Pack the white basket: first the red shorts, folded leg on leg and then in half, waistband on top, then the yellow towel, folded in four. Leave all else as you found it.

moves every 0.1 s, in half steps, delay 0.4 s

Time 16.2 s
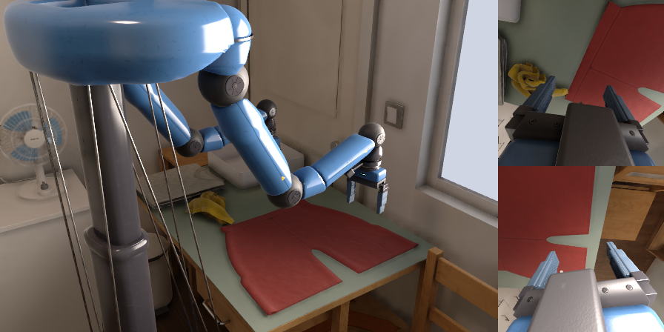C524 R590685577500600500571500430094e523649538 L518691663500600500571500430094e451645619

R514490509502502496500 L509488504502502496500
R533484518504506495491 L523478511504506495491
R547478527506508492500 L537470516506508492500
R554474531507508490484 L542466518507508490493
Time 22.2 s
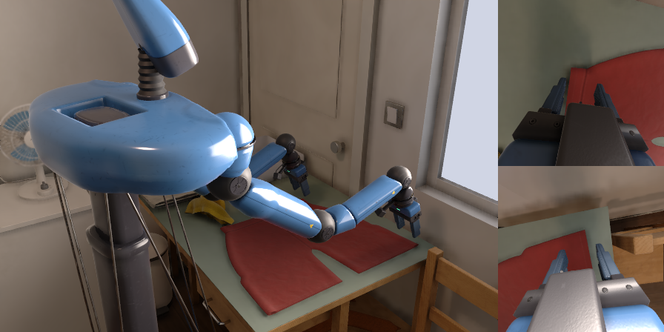C524 R634721600529594517551500414056e549685551 L552721677530594517551500414056e469690627

R505522504 L501522503
R508530506 L503530504502502501500
R509534509 L504534506
R511536510 L504538506
R510536507 L504536506
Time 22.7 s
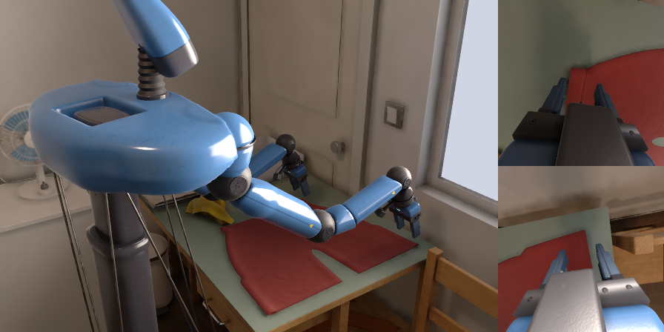C524 R634722600529594517551500414056e549685551 L552722677530594517551500414056e469690627

R508532506 L503532504
R506526505 L501524503
R503512504 L499512502
R500502500 L500504500
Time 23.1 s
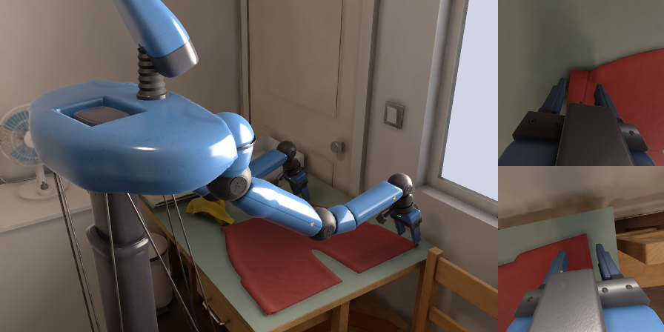C524 R636730602529594517551500414056e550684552 L553730678529594518551500414056e468690627

L500500500
hold
L500498500
hold
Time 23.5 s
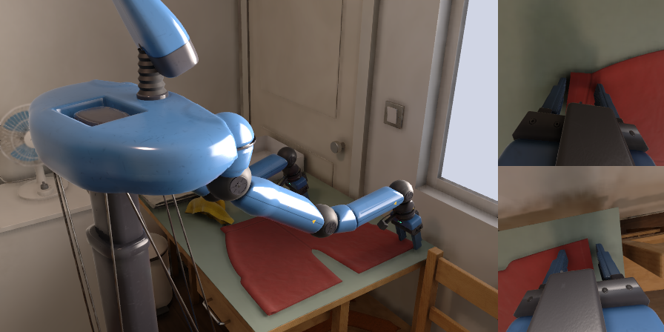C524 R638735603529594517551500414056e551682553 L553735679529594518551500414056e468691627

hold
L502498501
hold
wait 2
R500502500 L498502499
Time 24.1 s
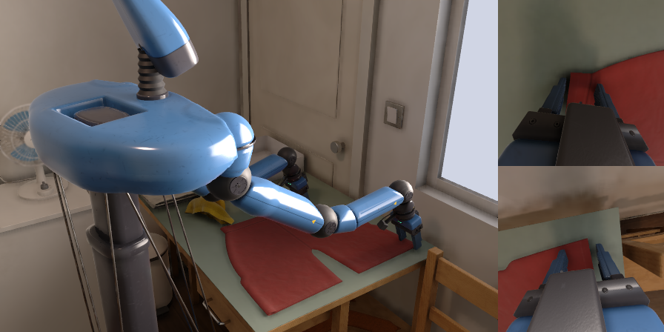C524 R638735603529594517551500414056e551682553 L553735679529594518551500414056e468691627

L498504499
R500502500 L500506500
R500502500 L500508500
R498502499 L500508500
R500502500 L498508499
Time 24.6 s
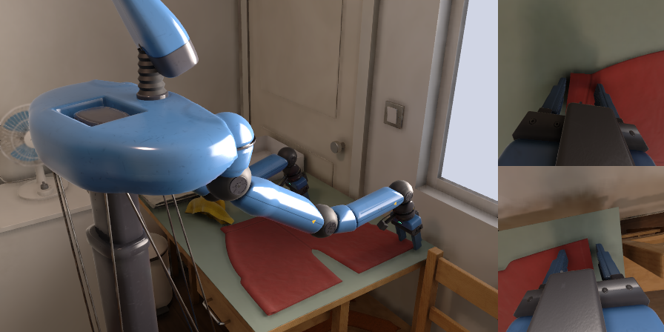C524 R638736603529594517551500414056e551682553 L553736679529594518551500414056e468690627

R500504500 L500510500
R502504501
R500506500 L498508499
R500508500
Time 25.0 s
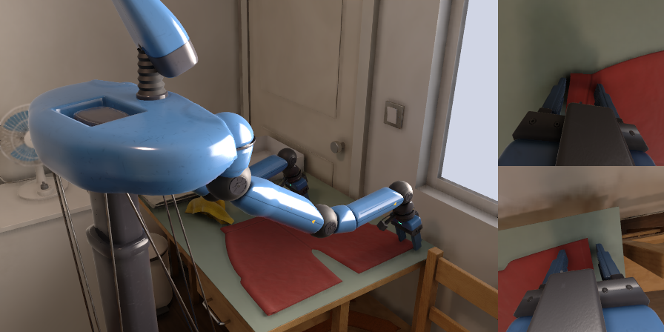C524 R638736603529594517551500414056e551682553 L553736679530594518551500414056e468690627

R499508502500500500493 L501508498501500503493
R498508504 L502508496
R497508505500500500486 L503508495499500502486
R496508507 L504508493
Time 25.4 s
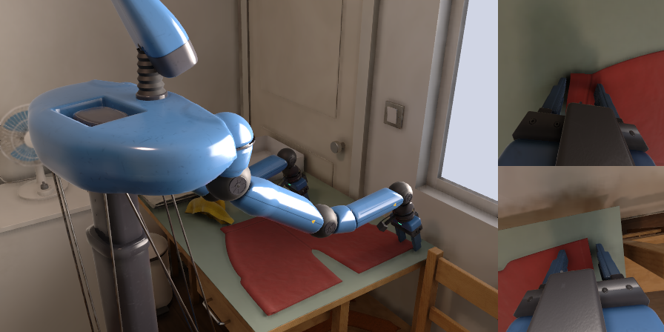C524 R638737603530594518551500414056e551682553 L553737679530594518551500414056e468690627

R496508507500500500480 L504508493500500500480
R498508504 L501508498
R498508504497500501490 L501510498501500503490
R498508504497500501490 L502510496501500503500
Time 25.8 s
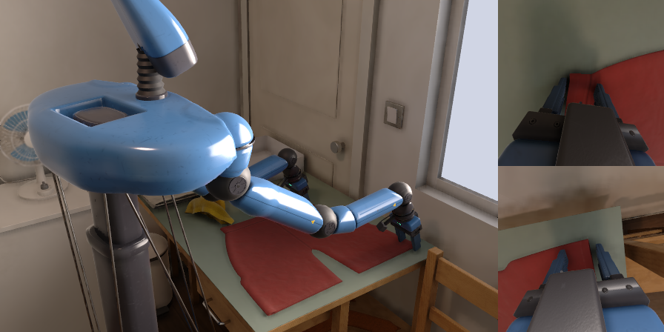C524 R637737603530594518551500414053e551682553 L554737678530594517551500414048e468690627

R499510502498500499493 L501510498501500503494
R498510504 L502510496
R498510504497500501493 L502510496502500501491
R497510505 L504510495
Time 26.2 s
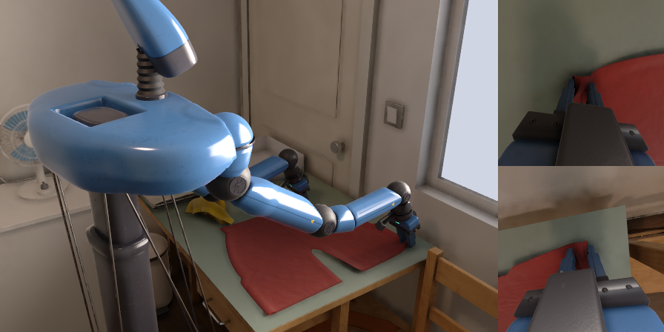C524 R636737605529594518551501414026e551682553 L554736677530594517551500414027e469690626

R499510502497500501495 L503510499501500503494
R498510504 L504512497
R497510505500500500500 L504510495
R496510507 L505510494
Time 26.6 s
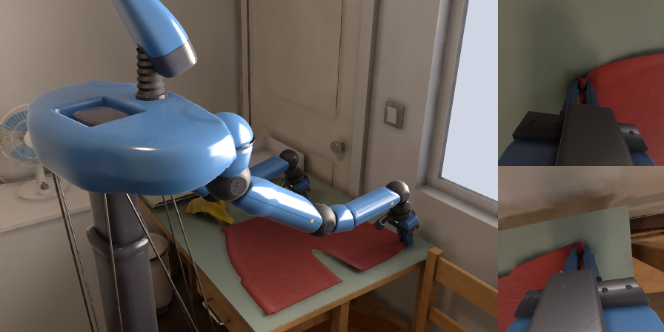C524 R636737606530594518551500414013e550682554 L555736676530594518551500414014e469691626

hold
hold
R498512504 L502512496
hold
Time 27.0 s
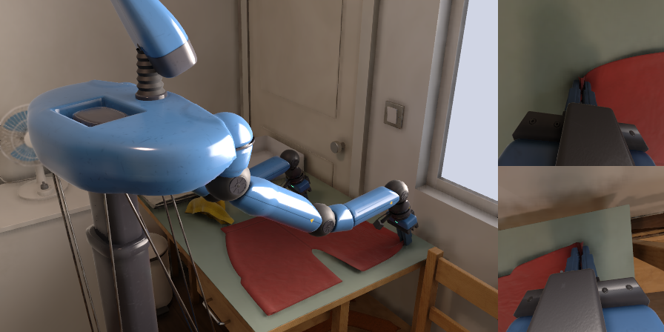C524 R635737606530594518551500414009e550682554 L555736675529594518551501414009e469690626

R498510504 L502510496
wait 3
R497498501500500500500 L502504496498500499500
R496484500501500498500 L500496496499500497500
R496470498504500497495 L499486497503500495500
R493460496504500495500 L497478496504500493495
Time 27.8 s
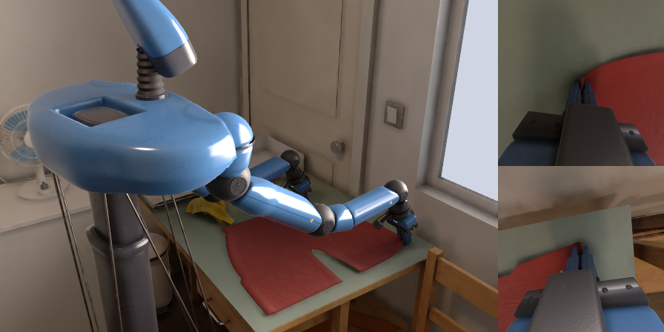C524 R635737607530594518551500414009e550682554 L556736675529594519551501414009e469690625

R490454493504500493500 L495474496503500495500
R488452492504500493500 L495472497503500495500
R488452492503500495500 L495472497504500493500
R489452490504500495500 L495476497504500493500
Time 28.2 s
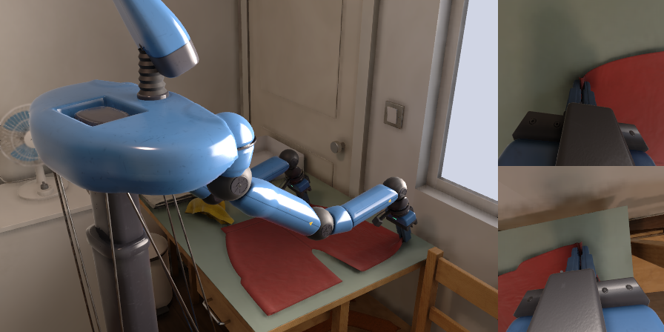C524 R635732607532593519551500414007e548684554 L556735675532593519551500414007e468692624

R486452489505500494500 L493476496504500491500
R482450487504500491500 L491474496504500491500
R478450485504500491500 L490474493504500491500
R477448484504500491500 L492474494504500491500
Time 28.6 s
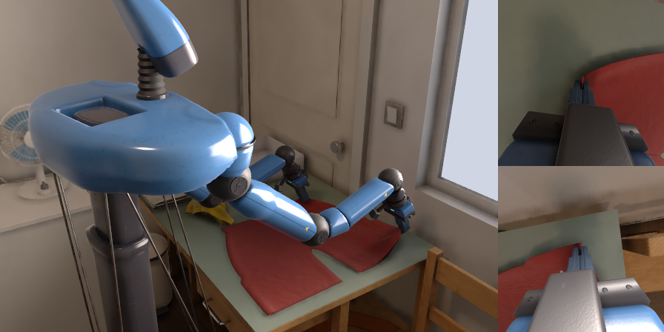C524 R632722605536591522551500414004e545689552 L554729674536591521551500414005e466695623

R474450481506500492500 L490478493504500491500
R470452479506500492500 L489476495504500491500
R467452477504500493500 L487476494504500491500
R465454476504500493500 L488476492506500492500
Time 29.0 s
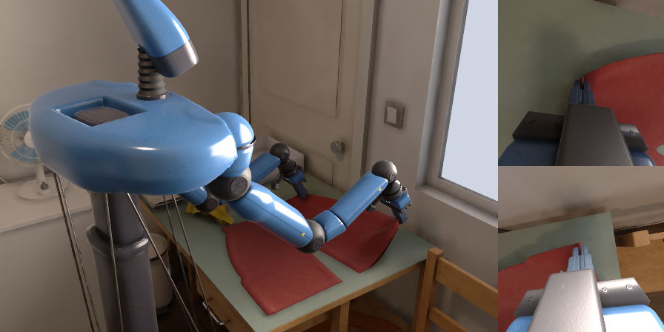C524 R628711602542587525551500414004e542693550 L553723673543587524551499414005e462698621

R463456475504500491500 L488480492506498492500
R461458474506500492500 L488482492504498491500
R461460474505500494500 L486484491504500493500
R461466474504500493500 L486484491505500494500
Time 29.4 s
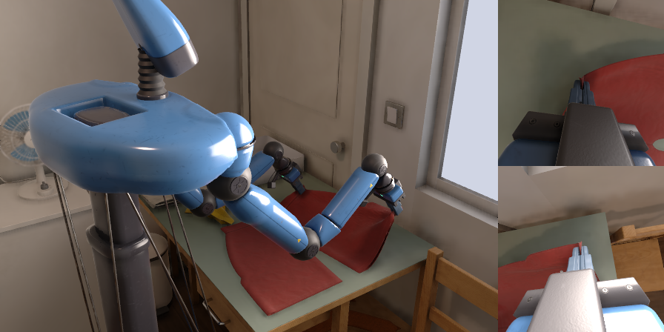C524 R621700597547583528551500414004e538697547 L550718671548583527551499414005e459701619

R461468474504500493500 L488486492505500494500
R461472474504500493500 L490488493505500494500
R465474476503500495500 L490490493505500494500
R468478478503500495500 L490492493503500495500
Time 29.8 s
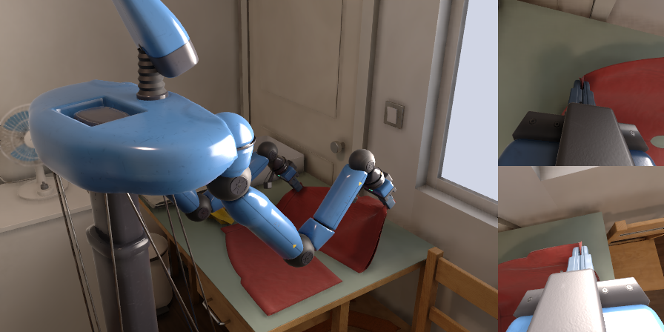C524 R612691592552579532551501414004e534701544 L548714669553579530551499414005e455704617

R471480482503500495500 L492492494503500495500
R475484483502500496500 L491496496
R485490490 L495498497503500499500
hold
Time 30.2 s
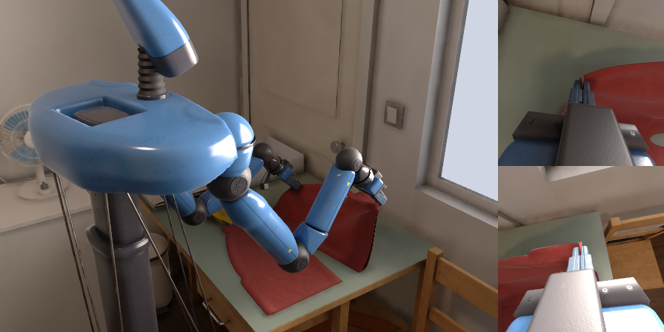C524 R604685587556575534551500414004e530704542 L545712668557575533551499414005e451707615

hold
hold
hold
hold
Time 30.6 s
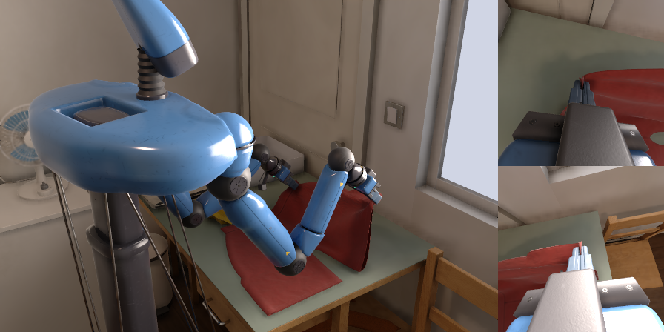C524 R600682584558574535551500414004e528706541 L544711667558574534551500414005e449708613

hold
hold
hold
hold
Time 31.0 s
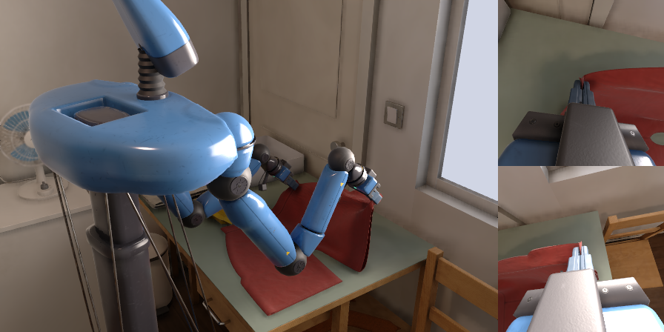C524 R600682584558574535551500414004e528706541 L544711667558574534551500414005e449708613

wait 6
B493502499
B481504499
B467508500
B456510500
B447513500
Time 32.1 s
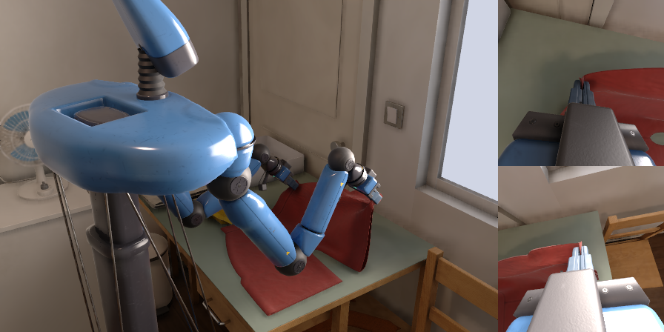C524 R600682584558574535551500414004e528706541 L544711667558574534551500414005e449708613

B442514500
B441514500
B444513500
B450512500
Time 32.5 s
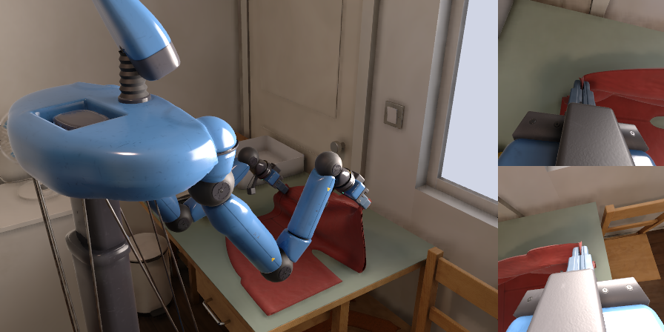C524 R587682575558574534551500414004e517706534 L531711659558574534551500414005e439708607

B457510500
B467507500
B480505500
hold
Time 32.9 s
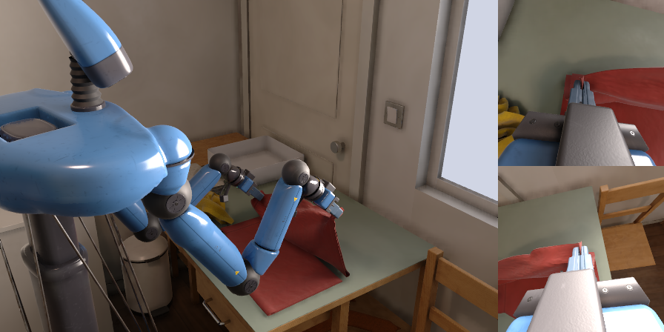C524 R563682561558574535551500414004e494706520 L508711645558574534551500414005e416708593

hold
hold
hold
R495496496
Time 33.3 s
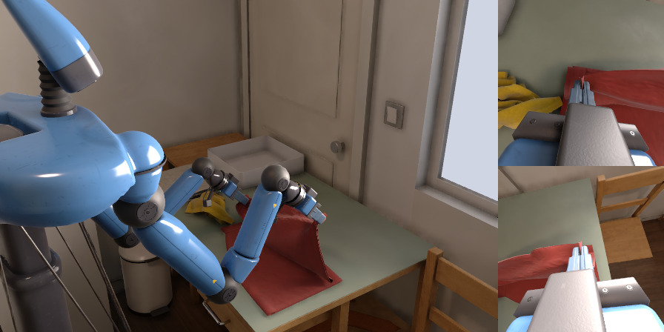C524 R551681554558573535551500414004e481706512 L496710637559573535551500414005e402708585

hold
hold
hold
hold
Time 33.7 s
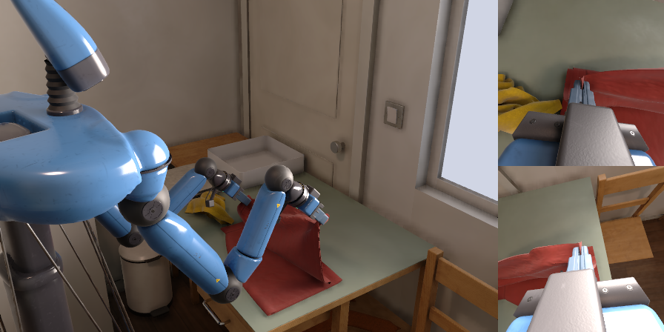C524 R554683555558574534551500414004e482706512 L498711639558574534551500414005e403708585

hold
hold
hold
hold
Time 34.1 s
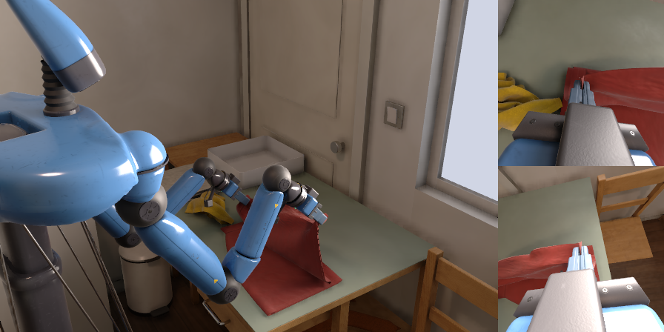C524 R553682555558574535551500414004e481706512 L497711638558574534551500414005e402708585

hold
hold
hold
hold
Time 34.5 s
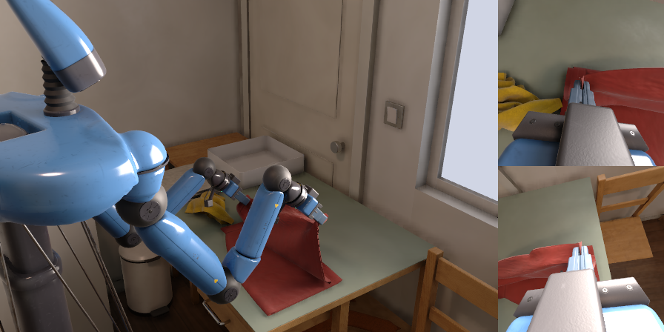C524 R553682555558574535551500414004e481706512 L497711638558574534551500414005e403708585

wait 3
R496508498 L502502501
R495520497501500498500 L505504503501500498500
R492526494 L505506504
R490528493501500498500 L505510504501500498500
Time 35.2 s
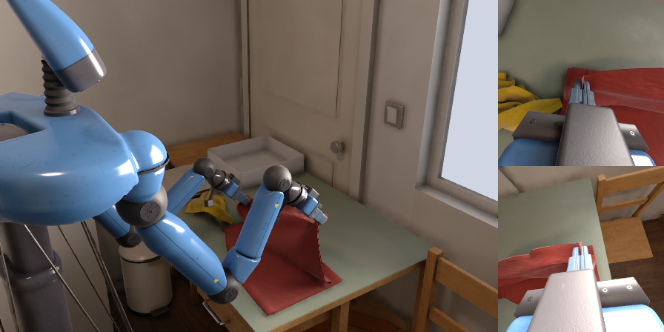C524 R553682555558574535551500414004e481706512 L497711638558574534551500414005e403708585

R488532492501500498500 L506510505
R486536491501500498500 L506510505504500497500
R484540488502500496500 L506510505
R482540487 L505512503501498498500
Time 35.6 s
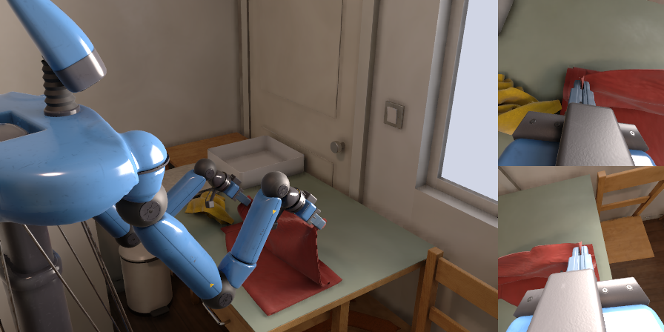C524 R552687554559573535551500414004e478708510 L498712639559573535551500414005e403708585

R480542486503500499500 L504512502501498498500
R478544485 L502512501501500498500
R476542481501500498500 L500512500
R474540481 L498512499501500498500
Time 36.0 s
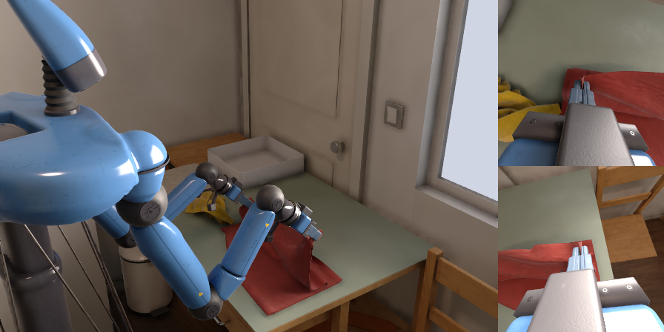C524 R548695552560572536551500414004e469713505 L500715640560572536551500414005e402709585

R472540480501500498500 L498512499
R472540480 L498512499501500498500
R470538479 L498512499
R470534479 L496510498
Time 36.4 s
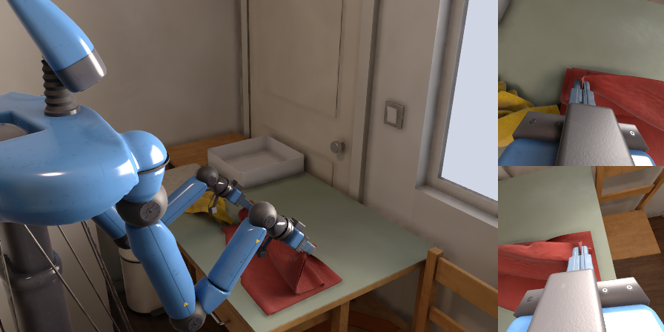C524 R544705548561571536551500414004e459717498 L500718640561571536551500414005e401709584

R472530480501500498500 L496508498
R476528481 L496508498501500498500
R477524482 L496506498
R481518484 L496504498
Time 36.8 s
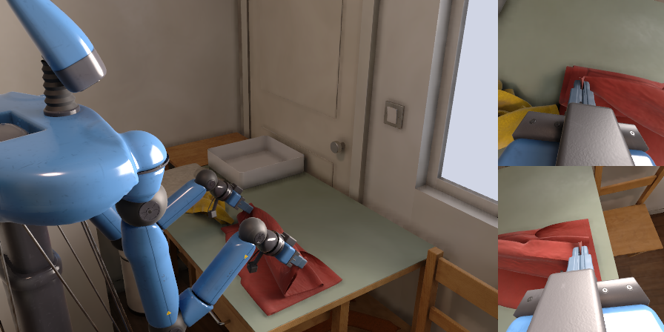C524 R537713544561570537551500414004e447719491 L500721640561570536551500414005e399710583

R489510490 L498502499
hold
R500500500
hold
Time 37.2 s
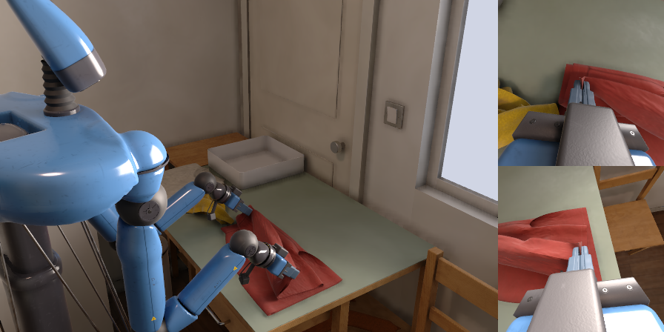C524 R532719540562569537551500414004e436719485 L499722639562570536551500414005e398711582

R500498500
R505486503501500498500 L503494504504498497500
R511472505503500495500 L508488506504498495500
R516462508504500491500 L510484507504500493500
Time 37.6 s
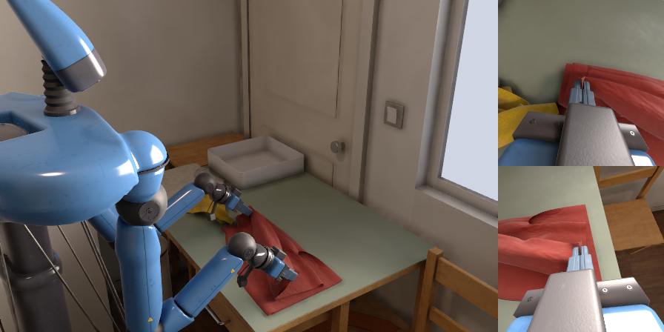C524 R531720539562569537551500414004e434719484 L499723639562570536551500414005e398711582

R519456511504500491500 L511482510504500491500
R522452515505500489500 L514480511508500488500
R525448517506502487500 L516478512508500488500
R531446519508502488500 L518476513508500488500
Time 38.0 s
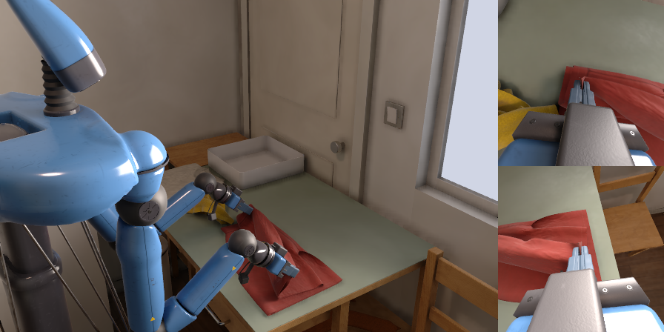C524 R533716540563567538551500414004e436719485 L500721640563567538551500414005e398711582

R534446521508500488500 L522476515509500486500
R536448522509500486500 L523478516509498486500
R538448523510500485500 L523478516507498486500
R541450526508500484500 L523478516510500485500
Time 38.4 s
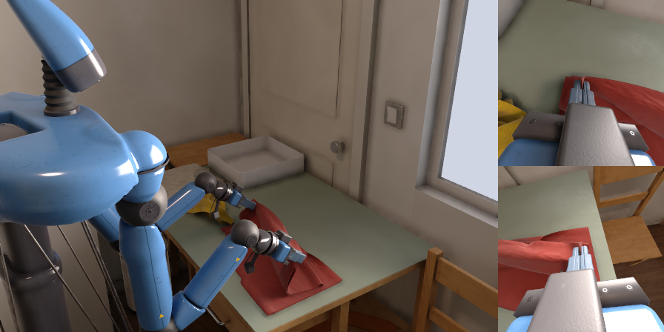C524 R538705544569560540551500414004e442719488 L504717642569560541551500414005e398711582

R544452528508500484500 L523480516510500485500
R546456529509500486500 L525482517509500486500
R546458529509500486500 L525482517509500486500
R546462529509500486500 L525482517509500486500
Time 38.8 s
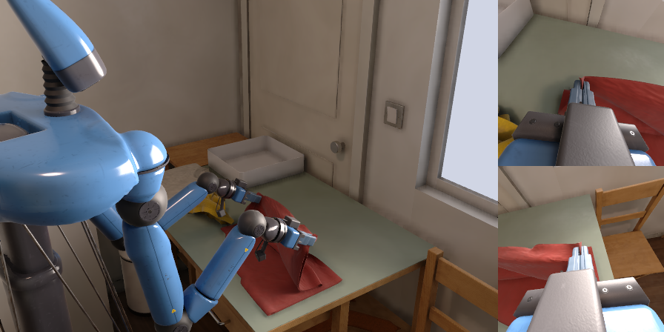C524 R546694549575550544551500414004e450719493 L509712646575550544551500414005e399710583

R544466528509500486500 L523484516507500486500
R542470527506500487500 L522486515506500487500
R539474526505500489500 L520488514507500490500
R534478521504500491500 L517490511506500492500
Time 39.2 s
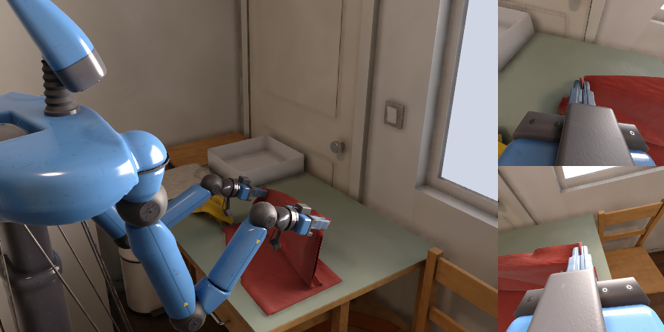C524 R557685556579539547551500414004e459717498 L515708649579538547551500414005e401709584

R529482518506500492500 L514494509504500493500
R517490511 L508496506503500495500
R504496502501500498500
hold
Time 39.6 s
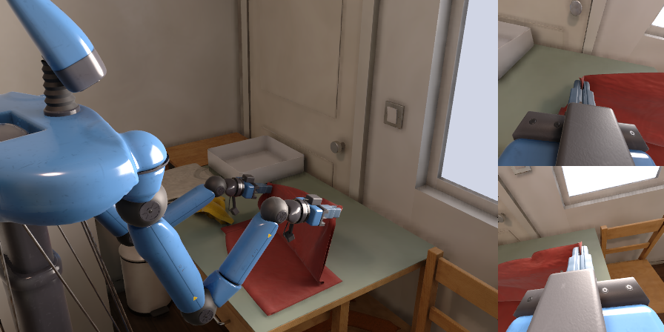C524 R566679562582529549551500414004e465714502 L520705653582529549551500414005e403708586

hold
hold
hold
R500500500 L498500499
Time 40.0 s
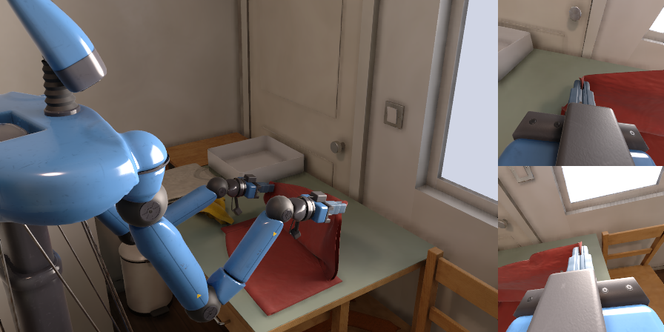C524 R569677564583526549551500414004e468713504 L521705654583526549551500414005e404707586

hold
L497498501
L497498501
hold
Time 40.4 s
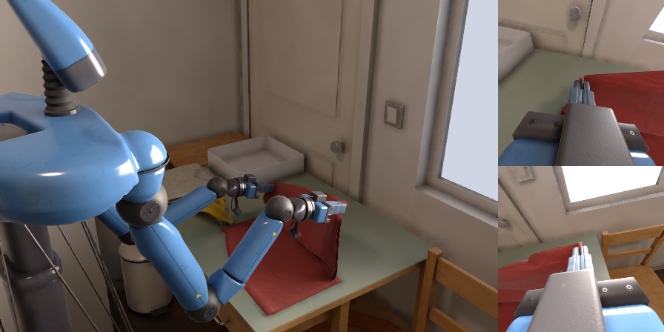C524 R569677563583526549551500414004e468713504 L521705654583526549551500414005e404707586

hold
hold
hold
hold
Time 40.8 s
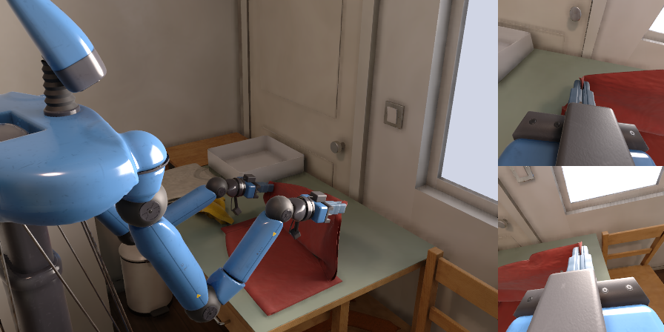C524 R569677564583526549551500414004e468713504 L521705654583526549551500414005e404707586

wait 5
R495508496 L496502498
R490518493 L495504496
R486526489 L494506495
R484528488 L492508494
R480532486 L490508493
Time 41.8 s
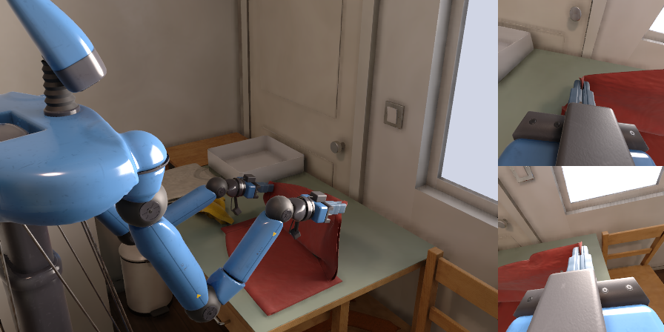C524 R569677564583526549551500414004e468713504 L521705654583526549551500414005e404707586

R478534485 L488508492
R477536484 L488508492
R475538483 L486508491
R473538482 L486510491
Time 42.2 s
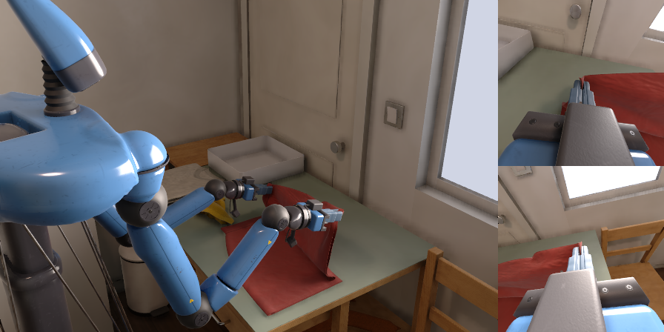C524 R566683561583526549551500414004e463715500 L519706653583526549551500414005e403708585

R471538482 L486510491
R469540481 L485508490
R470540479 L485508490
R470536479 L485508490
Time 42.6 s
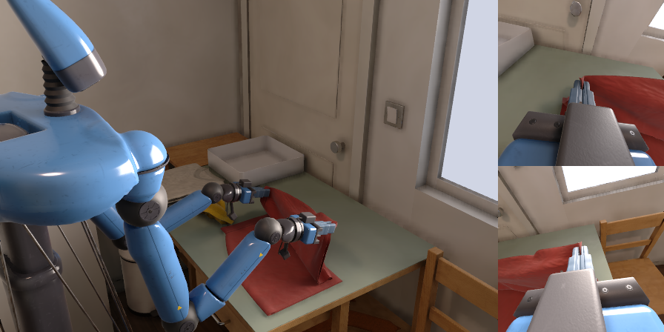C524 R560692558583526549551500414004e454718495 L517708651583526549551500414005e400710584

R469534481 L486508489
R469532481 L486508491
R472530480 L486506491
R474528481 L486504491
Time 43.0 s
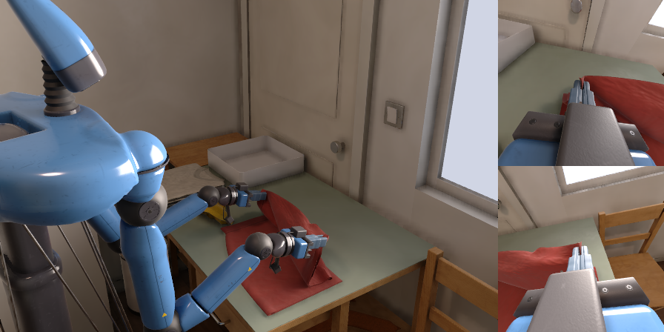C524 R554701553583526549551500414004e444719489 L513711649583526549551500414005e397712582

R475524483 L488504492
R478520485 L490504493
R484516488 L492504494
R490510493
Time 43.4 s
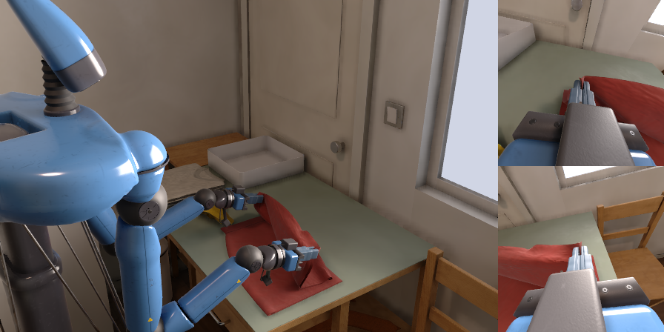C524 R547708549583526549551500414004e434719484 L510712647583526549551500414005e393713580

hold
hold
hold
R502498501 L495498497
